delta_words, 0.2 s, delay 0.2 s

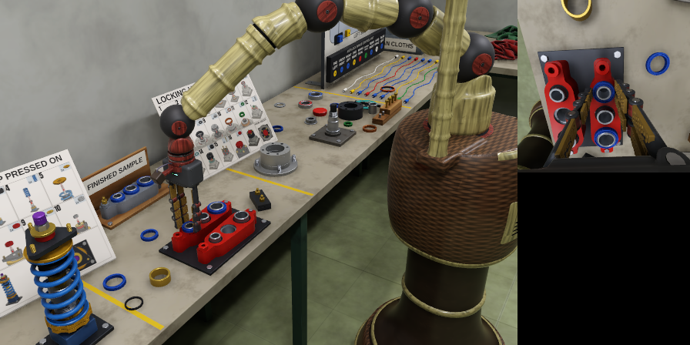R -215 731 1092, -1 100 -1, -81 0 59, 40. Base. Camera 799, -2 48 88, 100 5 0

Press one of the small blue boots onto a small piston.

R up 1 tipaway 0 open 15 B500500500
